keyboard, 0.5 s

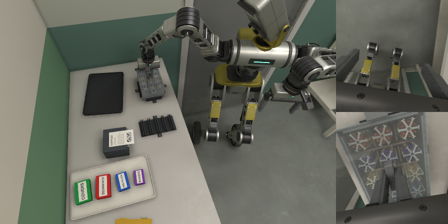R -91 833 838, 0 100 0, -97 0 -25, 12. L 425 633 467, 0 100 0, -100 0 7, 110. Base. Camera 934, 1 81 58, 100 -1 0

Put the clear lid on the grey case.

R> r2 z24
